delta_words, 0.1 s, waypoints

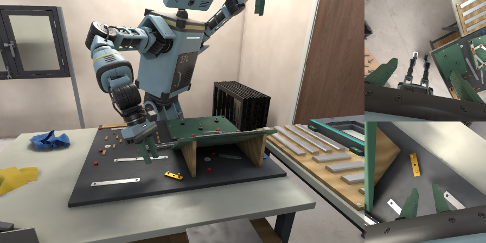R -101 362 585, 33 93 -18, -46 0 -89, 29. L 381 -111 1163, 0 100 0, -47 0 -88, 110. Base. Camera 445, 0 38 93, 100 0 0

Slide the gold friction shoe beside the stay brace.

R right 16 down 6 tipaway 0 L near 1 tipaway 0 B500500500
